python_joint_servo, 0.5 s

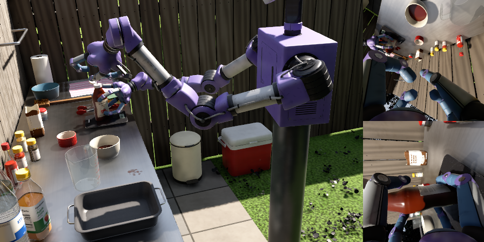R joints 40 33 47 -101 62 -49, 857 -490 104, 84 48 -24, -50 53 -68, 96, tips 0 -58 178, 57 -1 178, -2 58 178, -60 2 179. L joints 65 -15 78 62 -129 -10, 783 3 399, 53 -48 -70, -4 81 -59, 15, tips 0 0 179, 34 0 132, 0 -34 132, -34 0 132. Camera 519 1385 810, -4 -91 -41, -100 7 -6
right.servo_j([0.693, 0.571, 0.826, -1.767, 1.085, -0.848])
right.gripper.move(0.096)
right.move_thumb(0.000, -0.058, 0.178)
right.move_index(0.057, -0.001, 0.178)
right.move_middle(-0.002, 0.058, 0.178)
right.move_ring(-0.060, 0.002, 0.179)
left.servo_j([1.136, -0.262, 1.363, 1.082, -2.248, -0.179])
left.gripper.move(0.015)
left.move_thumb(0.000, 0.000, 0.179)
left.move_index(0.034, 0.000, 0.132)
left.move_middle(0.000, -0.034, 0.132)
left.move_ring(-0.034, 0.000, 0.132)

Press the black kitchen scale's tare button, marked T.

right.servo_j([0.519, 0.698, 1.034, -1.675, 1.070, -0.746])
right.gripper.move(0.111)
right.move_thumb(0.000, -0.065, 0.179)
right.move_index(0.064, 0.000, 0.178)
right.move_middle(0.000, 0.066, 0.179)
right.move_ring(-0.066, 0.000, 0.179)
left.move_thumb(0.000, 0.001, 0.179)
left.move_middle(0.000, -0.034, 0.133)
